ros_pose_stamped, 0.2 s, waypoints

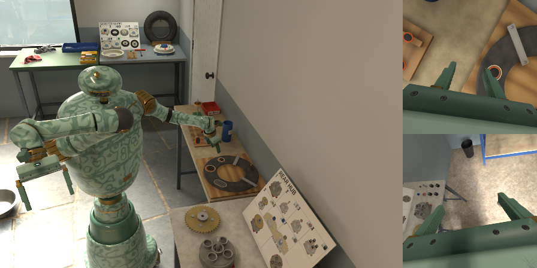R 308 -458 444, 63 -26 -73, -48 -87 -11, 110. L 339 538 64, 17 31 -94, 88 -47 0, 56. Base. Camera 1014 -801 1131, -42 72 -54, 85 53 5
right_pose: {position: {x: 0.3075, y: -0.4579, z: 0.4439}, orientation: {x: 0.895, y: -0.252, z: 0.365, w: 0.042}}
right_gripper: {position: 0.1100}
left_pose: {position: {x: 0.3393, y: 0.5382, z: 0.0641}, orientation: {x: -0.843, y: -0.508, z: -0.153, w: 0.091}}
left_gripper: {position: 0.0556}
base: {forward: 0.0000, left: 0.0000, turn_left: 0.000}

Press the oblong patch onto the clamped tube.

right_pose: {position: {x: 0.3083, y: -0.4592, z: 0.4439}, orientation: {x: 0.895, y: -0.252, z: 0.364, w: 0.044}}
left_pose: {position: {x: 0.2926, y: 0.5561, z: 0.0641}, orientation: {x: -0.755, y: -0.629, z: -0.144, w: 0.119}}
base: {forward: 0.0003, left: -0.0002, turn_left: -0.001}
